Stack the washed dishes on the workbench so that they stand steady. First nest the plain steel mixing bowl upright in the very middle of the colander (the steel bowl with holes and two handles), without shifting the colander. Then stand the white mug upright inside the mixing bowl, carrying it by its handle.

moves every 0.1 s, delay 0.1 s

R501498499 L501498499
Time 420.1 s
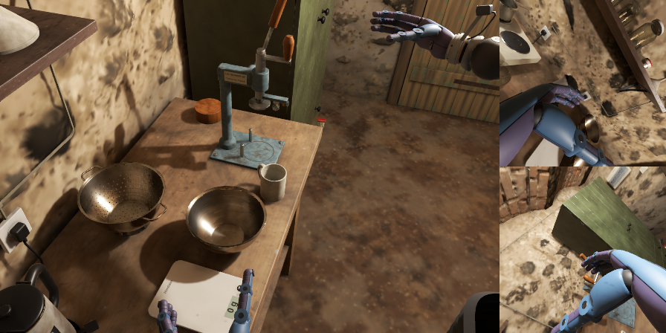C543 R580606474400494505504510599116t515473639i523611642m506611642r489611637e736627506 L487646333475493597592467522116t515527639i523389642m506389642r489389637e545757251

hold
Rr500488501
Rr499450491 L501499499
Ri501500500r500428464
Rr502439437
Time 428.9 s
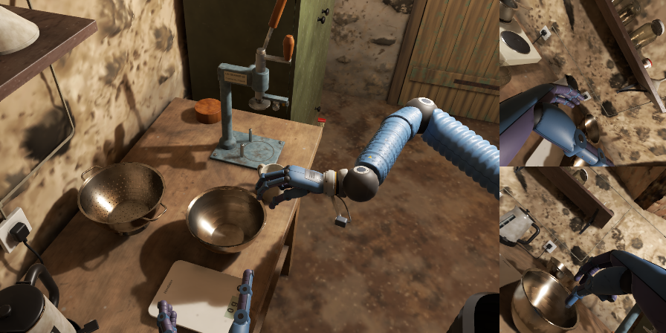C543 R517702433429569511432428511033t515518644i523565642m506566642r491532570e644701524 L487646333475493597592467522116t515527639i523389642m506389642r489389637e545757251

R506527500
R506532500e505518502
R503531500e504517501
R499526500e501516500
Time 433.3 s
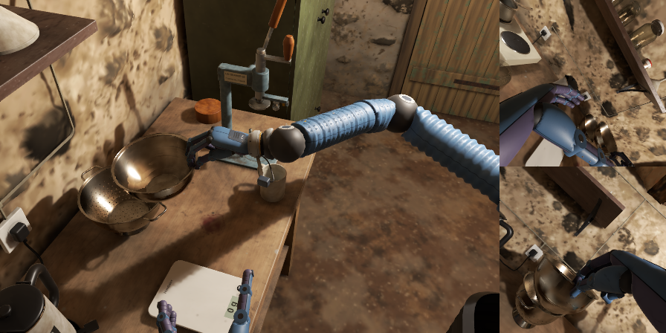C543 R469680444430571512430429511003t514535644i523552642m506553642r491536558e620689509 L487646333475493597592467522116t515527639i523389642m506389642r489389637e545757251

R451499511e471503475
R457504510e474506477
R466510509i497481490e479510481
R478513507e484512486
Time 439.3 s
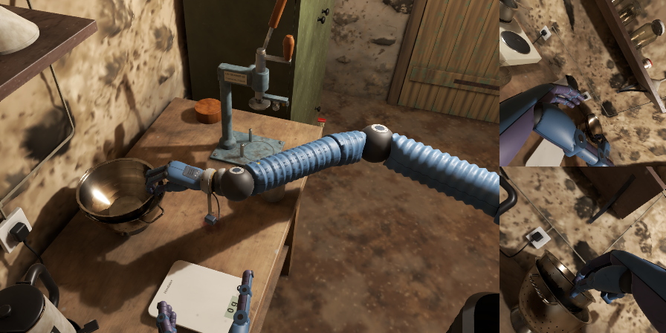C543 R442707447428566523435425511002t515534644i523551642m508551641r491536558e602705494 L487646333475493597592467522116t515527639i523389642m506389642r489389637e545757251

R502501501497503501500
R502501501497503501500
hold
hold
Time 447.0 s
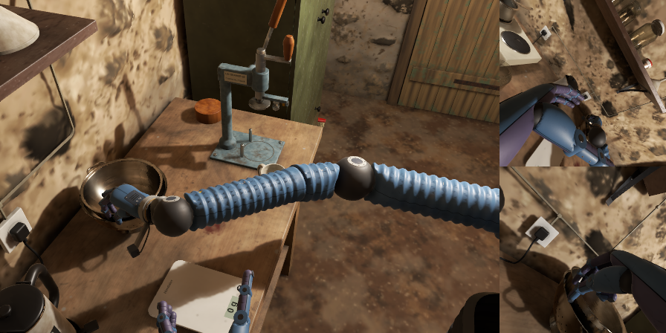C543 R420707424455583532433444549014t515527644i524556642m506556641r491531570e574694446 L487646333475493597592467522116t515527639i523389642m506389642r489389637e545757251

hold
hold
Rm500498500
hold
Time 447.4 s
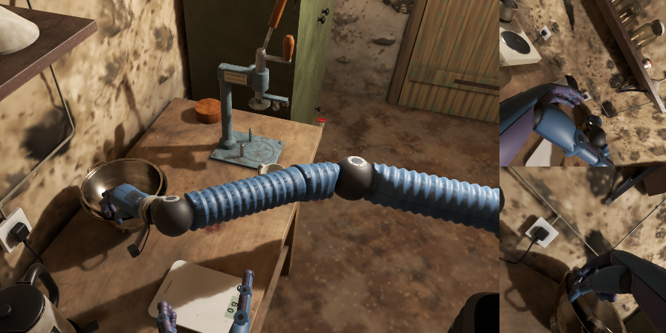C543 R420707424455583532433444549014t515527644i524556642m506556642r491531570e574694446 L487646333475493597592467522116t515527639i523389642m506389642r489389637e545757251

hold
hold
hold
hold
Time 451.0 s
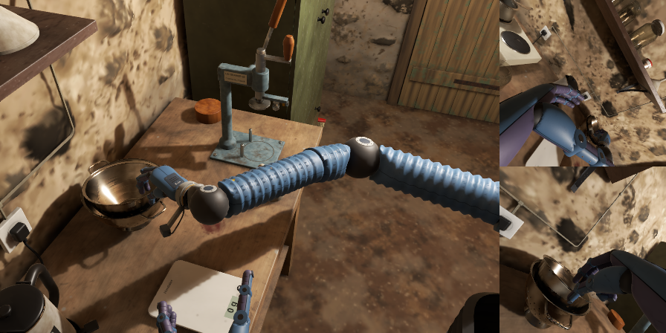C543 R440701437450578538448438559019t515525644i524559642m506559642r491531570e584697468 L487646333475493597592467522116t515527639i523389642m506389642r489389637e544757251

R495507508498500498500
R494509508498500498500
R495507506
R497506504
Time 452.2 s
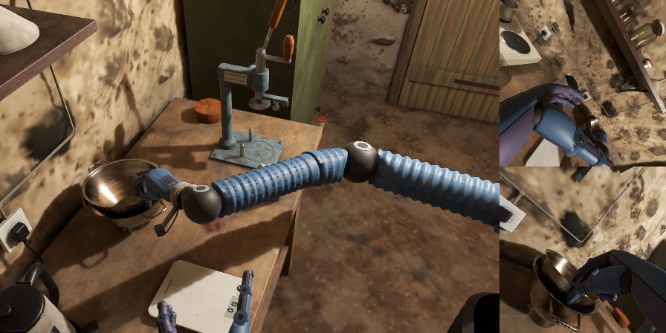C543 R436707440452580536446440560020t515524644i524559642m506559642r491531570e583700467 L487646333475493597592467522116t515527639i523389642m506389642r489389637e544757252

R504497498e498498496
hold
R503497500
hold
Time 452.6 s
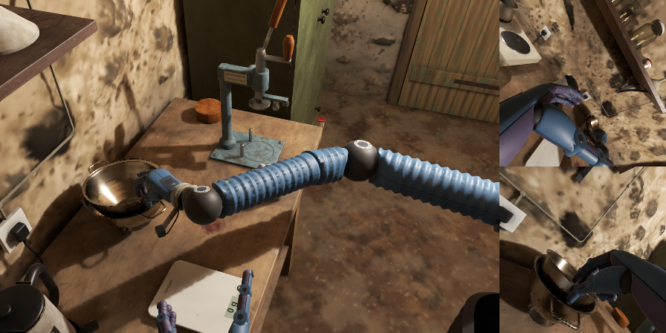C543 R437707440452580536446440560020t515524644i524559642m506559642r491531570e583698467 L487646333475493597592467522116t515527639i523389642m506389642r489389637e545757251

hold
hold
hold
R501497501t500502500i500498500m500499500
R500498502t500505500i500495500m500495500
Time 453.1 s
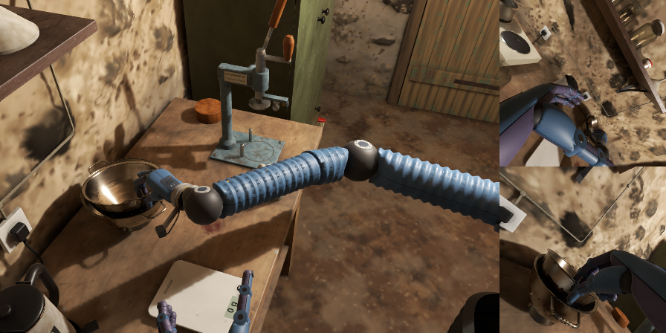C543 R437707440452580536446440560020t515524644i524559642m506560642r491531570e583699468 L487646333475493597592467522116t515527639i523389642m506389642r489389637e545757251

Rt500501500i500495500
R501498501i500494500m500495500
Rt501508500i499496498m500497498
Rt502525498i498491495m499492495r500501497
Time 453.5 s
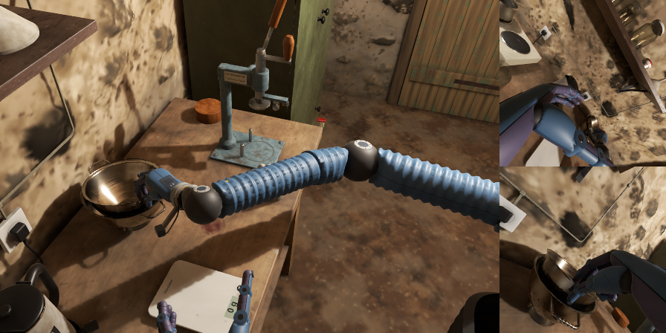C543 R437707440452580536446441560016t514524644i524555643m506556643r491531570e583699467 L487646333475493597592467522116t515527639i523389642m506389642r489389637e545757251

Rt503540495i496485492m499486492r500500496
Rt503537493i497485493m499486493r500500496
Rt504537491i496480491m499481491r500501496
Ri496479491r500501496
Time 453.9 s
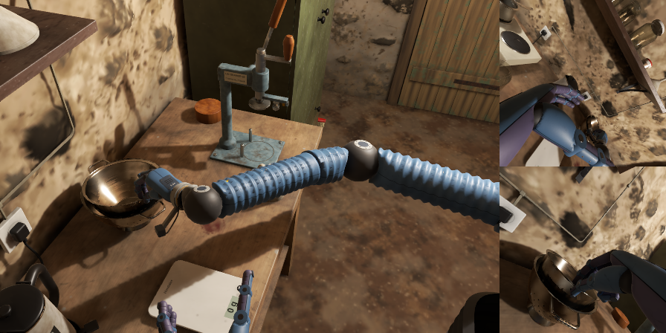C543 R437707440452580536446440560001t514537645i523552641m506554641r491532566e583699467 L487646333475493597592467522116t515527639i523389642m506389642r489389637e545757251

hold
Rr500501497
hold
Rr500501497
R502495501501500500500
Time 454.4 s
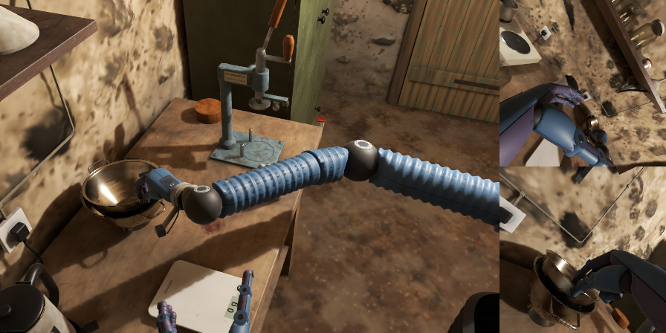C543 R437707440451579536447440560001t514536644i524551642m504553641r491534561e583699467 L487646333475493597592467522116t515527639i523389642m506389642r489389637e545757251

R502491501504500501500t505536492r500501498
R502492500506499502500
R502496500508499503500r500502499
R503499502509499503500
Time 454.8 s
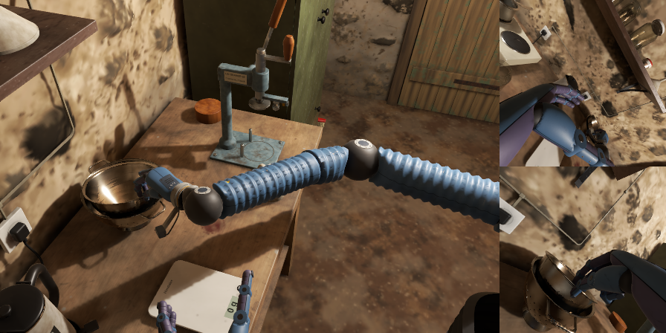C543 R437705440450577540447436556001t514536644i524551642m504552641r491535558e583698468 L487646333475493597592467522116t515527639i523389642m506389642r489389637e545757251

R503499503509499503500
R504500505506497503500
R505501507504494502500
R506501509502492501500t504537492i495480489m501485492
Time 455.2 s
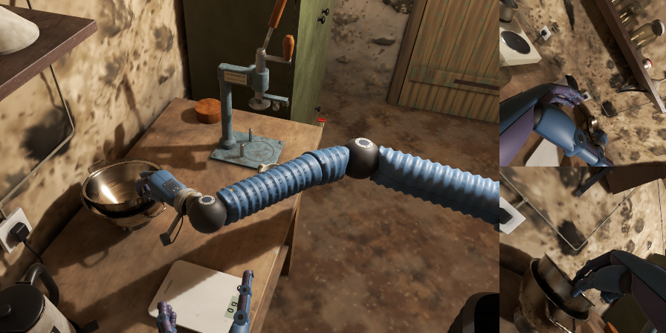C543 R437705441446570547448428547000t514535644i524551642m504550640r491536558e585698470 L487646333475493597592467522116t515527639i523389642m506389642r489389637e545757251

R507500508501491501500e509502517
R506500507500492500500
R505501506500494500500
R503500504
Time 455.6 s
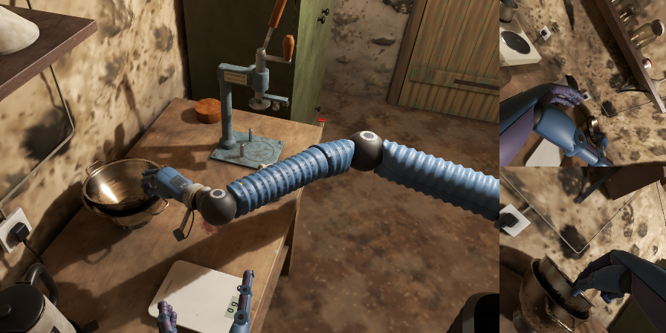C543 R439706444440568542444427539000t514537644i519550641m506549640r491536558e590699478 L487646333475493597592467522116t515527639i523389642m506389642r489389637e545757251

hold
R502499501499499500500
hold
hold
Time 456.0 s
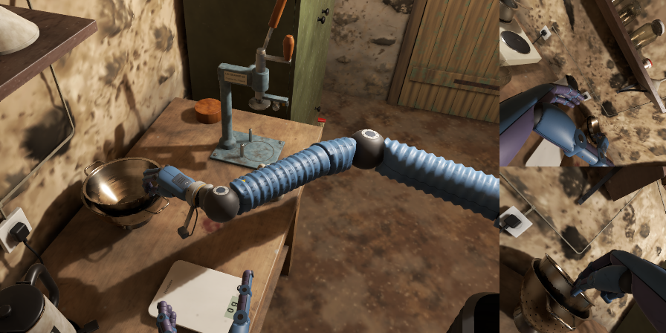C543 R439706444439568540443427537000t514537644i518550641m506549640r491536558e591699481 L487646333475493597592467522116t515527639i523389642m506389642r489389637e545757251

Rt503535492
R501499500
R501501500
R502503500
R502504500
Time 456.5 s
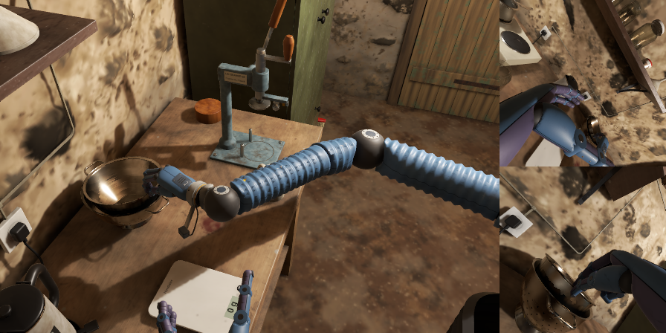C543 R439707444438568540443427537000t514537644i518550641m506549641r491536558e591700481 L487646333475493597592467522116t515527639i523389642m506389642r489389637e545757251

R501504501
hold
R501502501
Rt502534492i500480490m499484491
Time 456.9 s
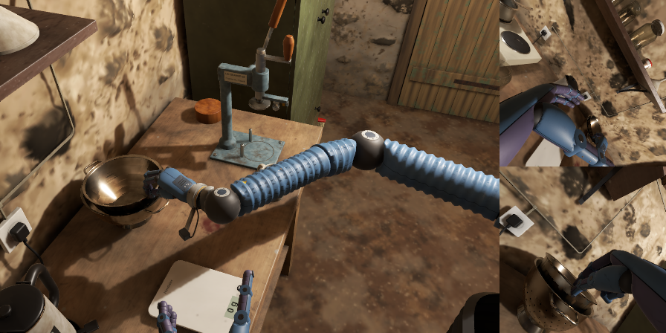C543 R440708444438568540443426537000t514538644i518550641m506550641r491536558e592701481 L487646333475493597592467522116t515527639i523389642m506389642r489389637e545757251

R501502501
hold
hold
R501500502499501499500t503526495m501488493
R500498503498501499500t501509499i502493497m501496498
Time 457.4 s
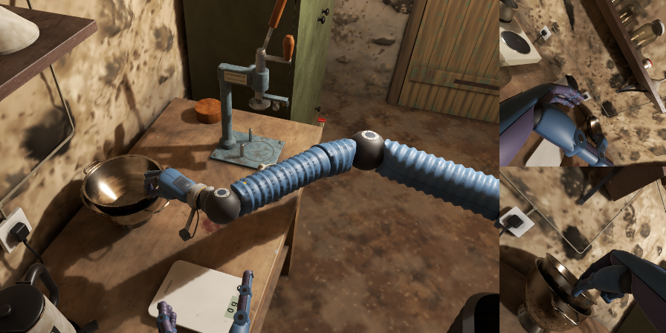C543 R440708444438568540443426537000t512538644i515550641m504550641r491536558e591701481 L487646333475493597592467522116t515527639i523389642m506389642r489389637e545757251

R499498502497501498500t500499500i500501500m499500500
R500498502496502498500m499501500
R500497501495502498500i499501500m500501500
R500497502494502498500t500501500i499501500m500501500
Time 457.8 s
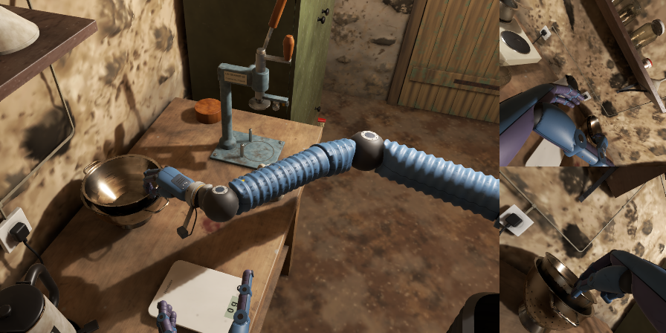C543 R439708444440570539442429540002t512535644i516551641m504551641r491536558e591700480 L487646333475493597592467522116t515527639i523389642m506389642r489389637e544757252

R501497502495502498500t501497500i500504500m500503500r500499502
R501497502496502498500t502491501i501507501m501505501r500498505
Rt502490501i503508501r500498506
Rt502494501i505506501r500498507
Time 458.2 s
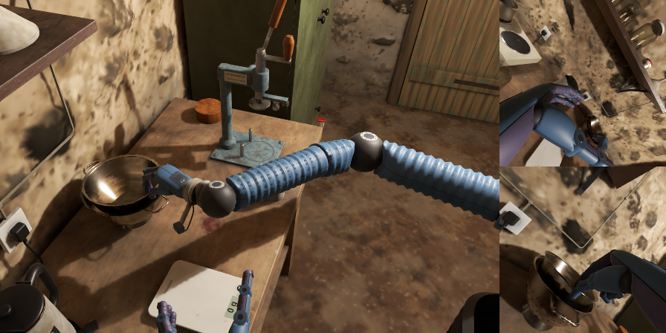C543 R439708445443575535441434547009t513531644i516555641m504555641r491535560e590700478 L487646333475493597592467522116t515527639i523389642m506389642r489389637e544757251

Ri505503501m501500500r500498506
Rt501500500m501500500r500498505
R503496500i503498500r500499503
R508490497e498495498
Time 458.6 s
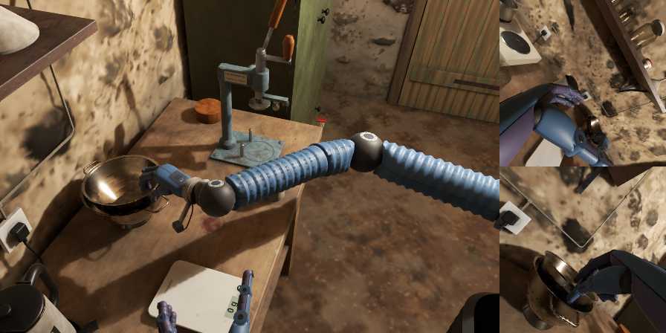C543 R439708445444575535441434547019t515525645i521560642m505557642r491532568e590700478 L487646333475493597592467522116t515527639i523389642m506389642r489389637e544757251

R513482495i501498500r500500501e502491502
R515475501500497500500
R513475512500494500500i500499500
R503482531501489500500
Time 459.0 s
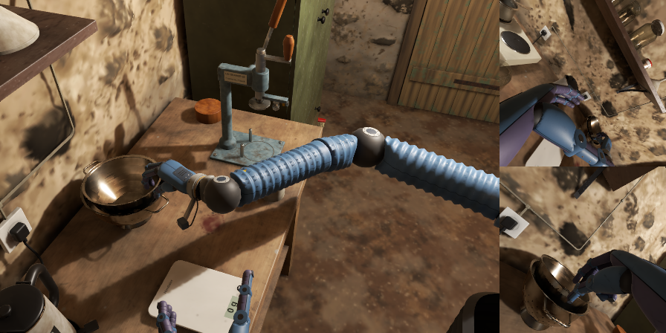C543 R443701443443575534441434546018t515525645i523558642m506557642r491532570e592696481 L487646332475493597592467522116t515527639i523389642m506389642r489389637e545757251

R493491548502485501500e522501528
R487496556502484501500e522501526
R485497557502484501500e518501520
R482499554502484501500e511501512
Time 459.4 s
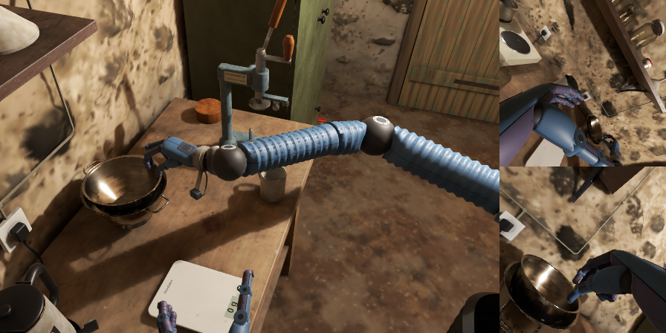C543 R441697460437574525434433533017t515525645i523558642m506557642r491532570e601695492 L487646333475493597592467522116t515527639i523389642m506389642r489389637e545757251

R480503552502485501500e505499505
R476508551501487501500e495497495
R475510548501488501500e489493488
R480510537501491502500e488492486
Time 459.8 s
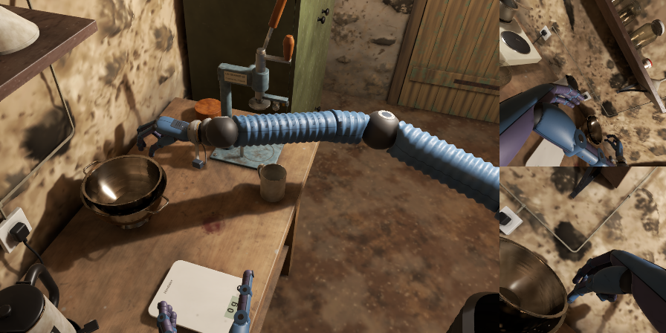C543 R432699481433573513428432516017t515525645i523558642m506557642r491532570e604694496 L487646333475493597592467522116t515527639i523389642m506389642r489389637e545757251

R486509527501494502500e487494485
R489507521501495501500e485498483
R491509519500496500500e483503481
R494519515500497501500e485511485
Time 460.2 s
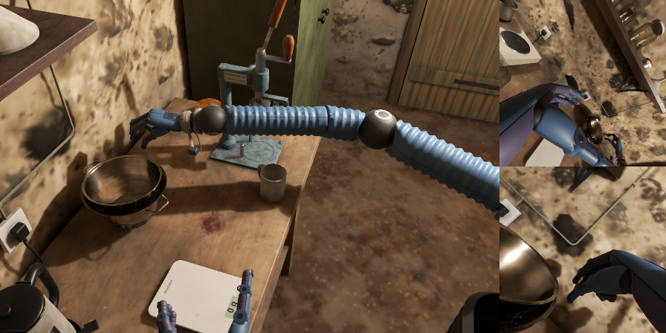C543 R424703494431572507428431507017t515525645i523558642m506557642r491532570e600690491 L487646333475493597592467522116t515527639i523389642m506389642r489389637e545757251

R496526507500498501500
R500530503
R502525498
R504518493
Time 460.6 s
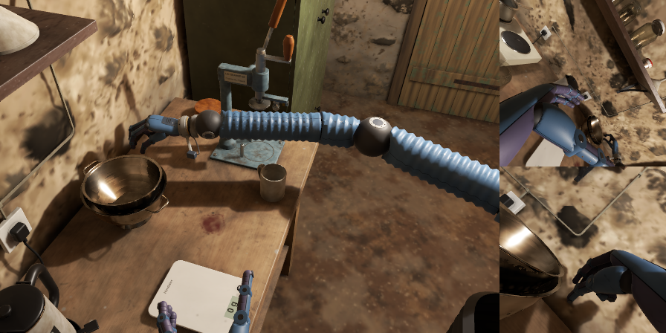C543 R421714498431572504428431505017t515525645i523558642m506557642r491532570e597695488 L487646333475493597592467522116t515527639i523389642m506389642r489389637e545757251

R504511489
R503504487
R503501487
R503499486
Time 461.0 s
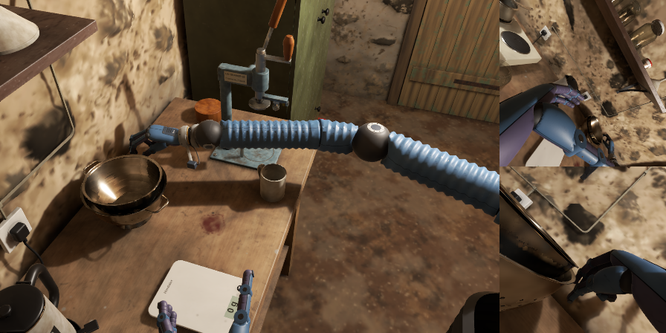C543 R421720495431572504428431505017t515525645i523558642m506557642r491532570e597700488 L487646333475493597592467522116t515527639i523389642m506389642r489389637e545757251

R503499486
R503499487
R502498488i501500500
R502498491
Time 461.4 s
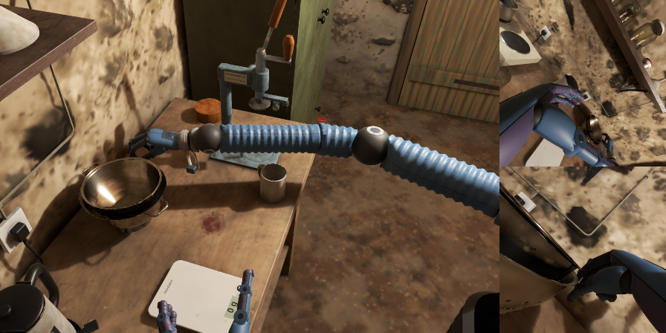C543 R421720491431572504428431505017t515525645i523557642m506557642r491532570e598703489 L487646333475493597592467522116t515527639i523389642m506389642r489389637e545757251

R502498494
Ri501501500
R503499498
hold
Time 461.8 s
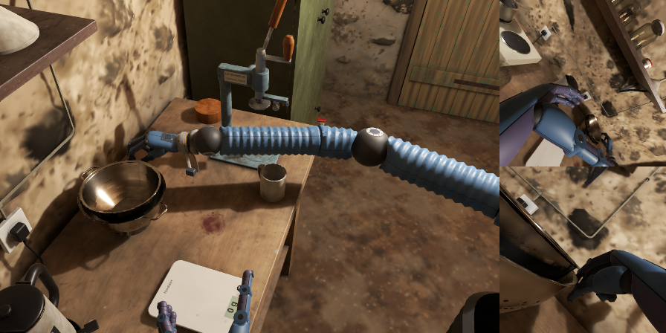C543 R421720488431572504428431505017t515525645i524557642m506557642r491532570e597704488 L487646333475493597592467522116t515527639i523389642m506389642r489389637e545757251

hold
R505491506t500498500i500503500m500503500e498489499
R509482511t500494500i500507500m500506500
R518469512500502500500t500491500i500510500m500509500
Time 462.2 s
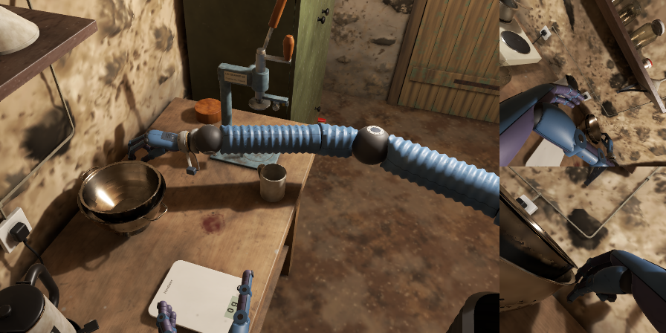C543 R422718490431572505428431505020t515524645i524559642m506559642r491532570e598703489 L487646333475493597592467522116t515527639i523389642m506389642r489389637e545757251

R526466505499504499500i499506500
R527474501497510497500
R523487497496515495500
R519494495495517495500e501507500
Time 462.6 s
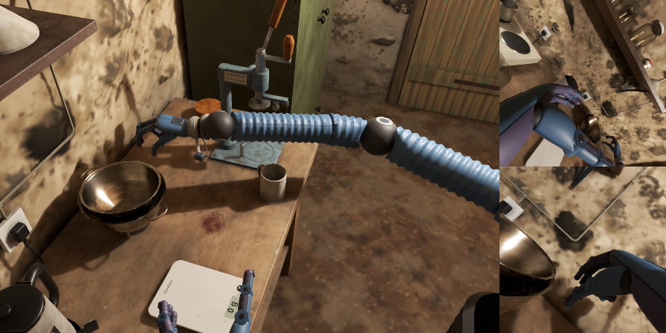C543 R431707492434574509427433514036t515516645i523567642m506567642r491532570e605700496 L487646333475493597592467522116t515527639i523389642m506389642r489389637e545757251

R519494495495518496500e498504498
R520494495496518496500e497499497 L502498500
R520495496496518495500e494499494
R519494496495518495500e493497492
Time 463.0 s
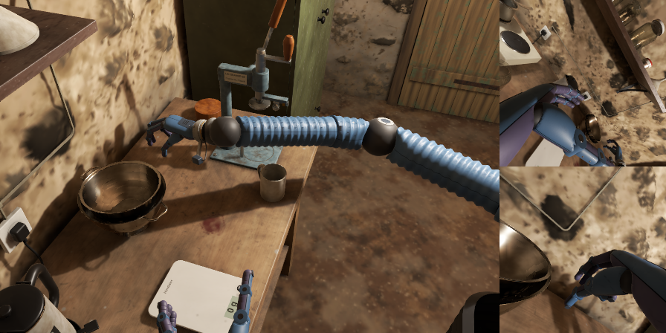C543 R439706490442579520430439537036t515516645i523567642m506567642r491532570e606702498 L487646333475493597592467522116t515527639i523389642m506389642r489389637e545757251

R519494495495518495500
R519495496495518495500
R519495495495518495500
R519496496496518495500 L501498501
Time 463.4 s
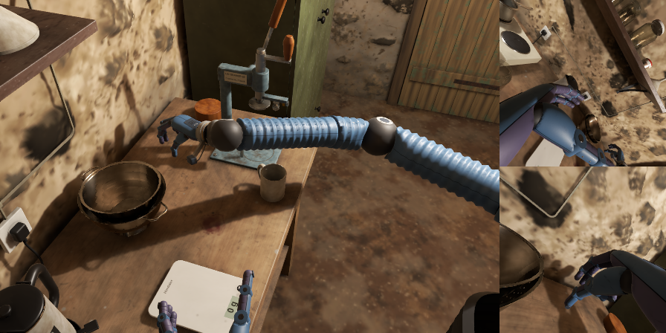C543 R448704489453584527439447559036t515516645i523567642m506567642r491532570e604700496 L487646333475493597592467522116t515527639i523389642m506389642r489389637e545757251

R519496496496517494500
R519496497495517494500e487492485
R519496497495518495500e486490484
R520496498495518495500
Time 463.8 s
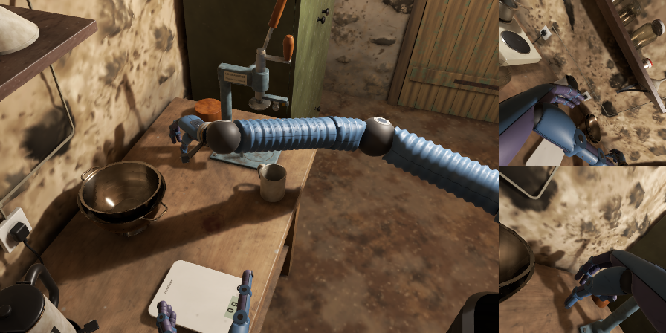C543 R456703487467589531453456576036t515516645i523567642m506567642r491532570e601697492 L487646333475493597592467522116t515527639i523389642m506389642r489389637e545757251

R520497498495518494500
R521498499495518494500
R521498500495518495500
R522499502495517495500
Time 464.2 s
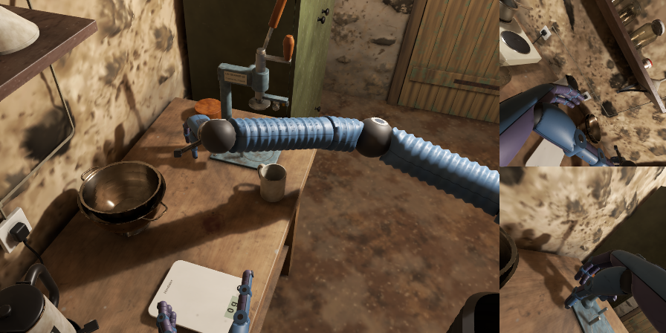C543 R465703487482593532473464589036t515516645i523567642m506567642r491532570e597694487 L487646333475493597592467522116t515527639i523389642m506389642r489389637e545757251

R523499502495517494500
R523500503495518494500e492493488
R523501502495517495500e496478493
R522501502496516495500e503456496
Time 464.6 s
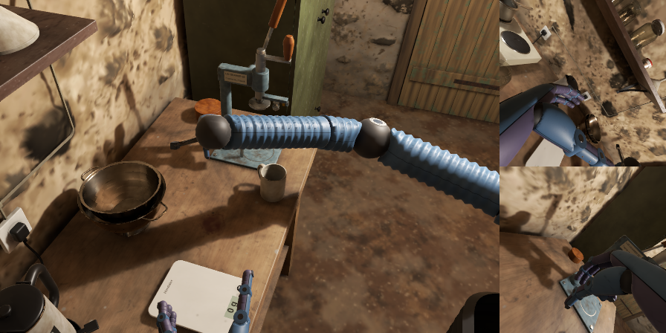C543 R475703487496596527494472596036t515516645i523567642m506567642r491532570e595692484 L487646333475493597592467522116t515527639i523389642m506389642r489389637e545757251

R522500505496515496500e507443496
R523499506495515496500e507444491 Le502502501
R525500507495516496500e506449488
R526504508495517495500e503457484 L501500501
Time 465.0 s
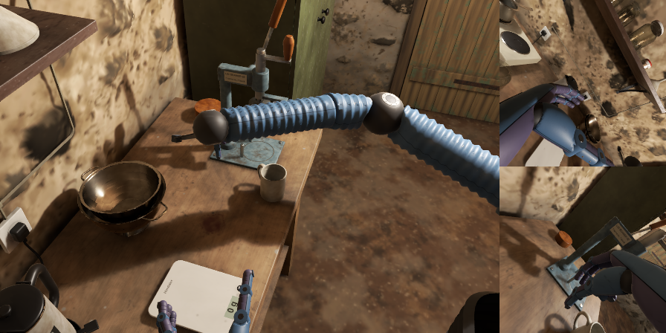C543 R485704488507597521515478596036t515516645i523567642m506567642r491532570e598670484 L487646332475493596592467522116t515527639i523389642m506389642r489389637e545757251

R526503508494518495500e502462482
R527502506494518495500e501467481
R527502506494518495500e500473481
R527502507494517495500e499476481
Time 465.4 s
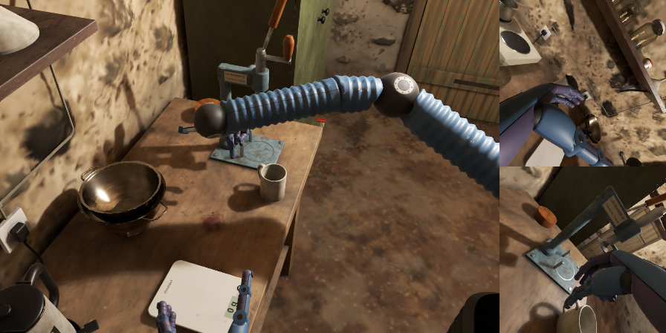C543 R496707490518598511538483591036t515516645i523567642m506567642r491532570e601652479 L487646333475493597592467522116t515527639i523389642m506389642r489389637e545757251

R527503507495517495500e498480481
R527504507495517495500e498484483
R525506505495515496500e497489487 L502498501
R521509504496511497500e497496493
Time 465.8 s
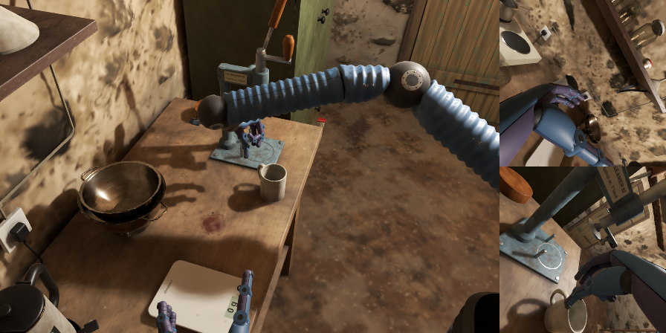C543 R506709492525597500557486581036t515516645i523567642m506567642r491532570e603641473 L487646333475493597592467522116t515527639i523389642m506389642r489389637e545757251

R514513502498506498500e496505498
R508511501
R504506500
R503501500
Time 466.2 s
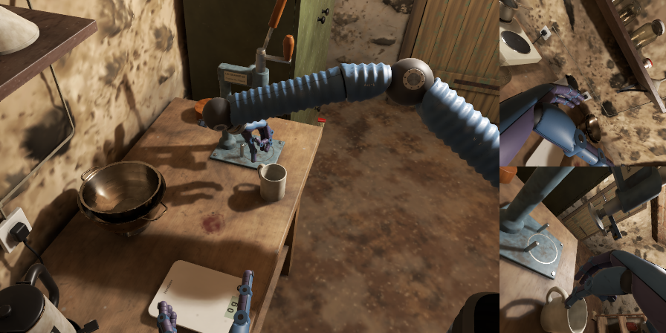C543 R512714493527596494565487575036t515516645i523567642m506567642r491532570e605639472 L487646333475493597592467522116t515527639i523389642m506389642r489389637e545757251

hold
hold
hold
hold
hold
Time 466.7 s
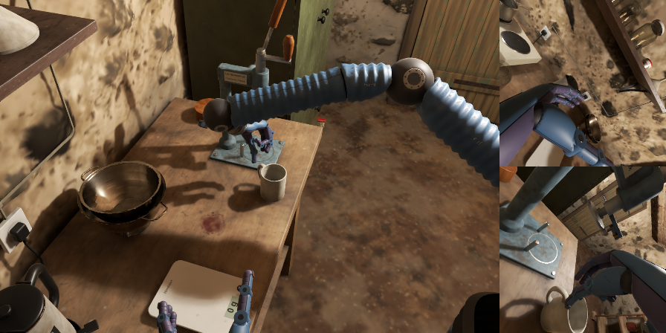C543 R513714492527596494565487575036t515516645i523567642m506567642r491532570e605639473 L487646333475493597592467522116t515527639i523389642m506389642r489389637e545757251

R501509502500501500500
R502519504500502500500e492521507
R504524503500503500500e493525512
R506521502500505500500e494522510
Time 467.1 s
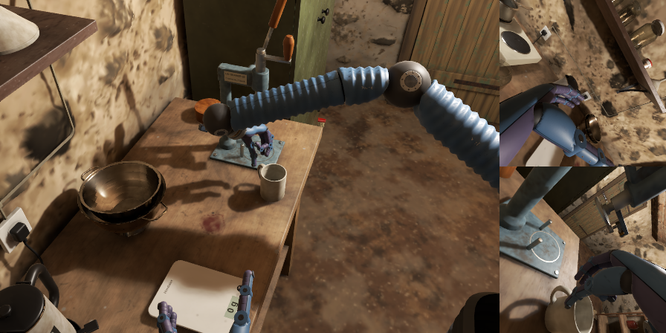C543 R513718493527596494566486574036t515516645i523567642m506567642r491532570e604642474 L487646332475493597592467522116t515527639i523389642m506389642r489389637e545757251

R506516499500505500500
R506513499500504500500
R504507499
R503503500500502500500
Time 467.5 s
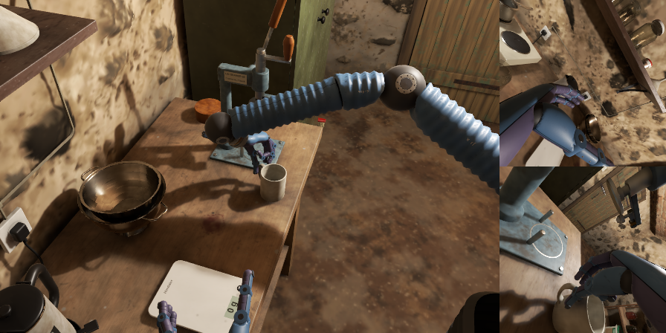C543 R515727493527596492570486570036t515516645i523567642m506567642r491532570e604647478 L487646333475493597592467522116t515527639i523389642m506389642r489389637e545757251

hold
hold
R501499501
hold
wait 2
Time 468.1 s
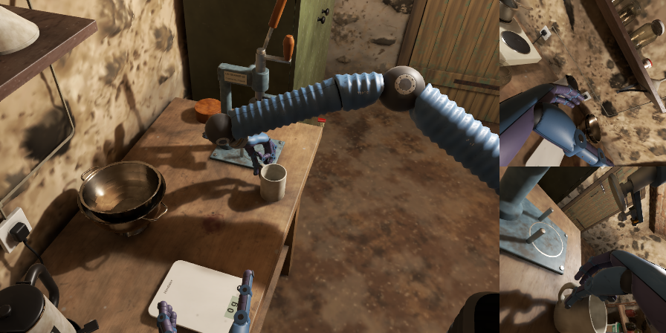C543 R515728493527596492571486569036t515516645i523567642m506567642r491532570e604648479 L487646333475493597592467522116t515527639i523389642m506389642r489389637e545757251

R502498501499503501500t500503500i500497500m500496500e493503494
R502498501499506501500t500504500i500495500m500495500e492502491
R502498501500505500500t500504500m500495500
Rt500504500i500495500m500495500
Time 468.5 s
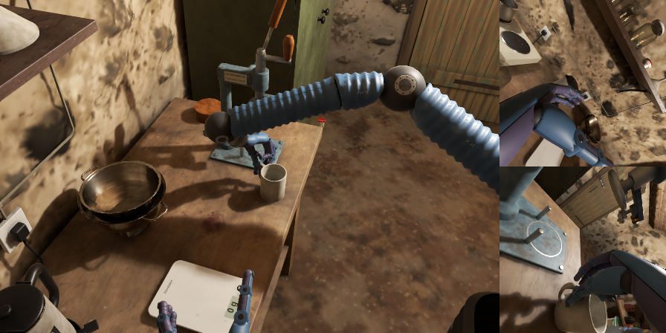C543 R515728493526596490575487565029t515519645i523563642m506563642r491532570e603647477 L487646333475493597592467522116t515527639i523389642m506389642r489389637e545757251

Rt500504500i500495500m500495500
Rt500504500i500495500m500495500
Rt500504500i500495500m500495500
Rt500504500i500495500m500495500
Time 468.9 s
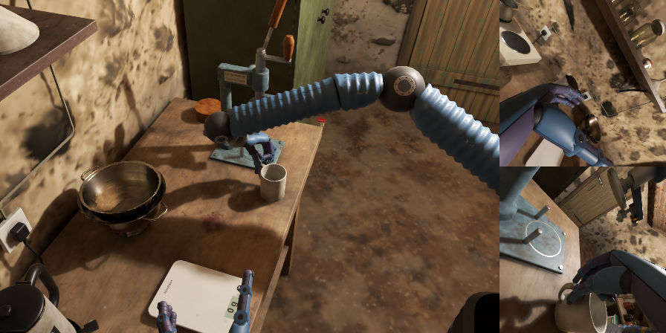C543 R515728493526596490575486564019t515523645i523557642m506557642r491532570e603647477 L487646333475493597592467522116t515527639i523389642m506389642r489389637e545757251

Rt500504500i500495500m500495500
Rt500499500i500500499m500495500
Rm500494500
Rt500511500i499494498m500496497r500500499
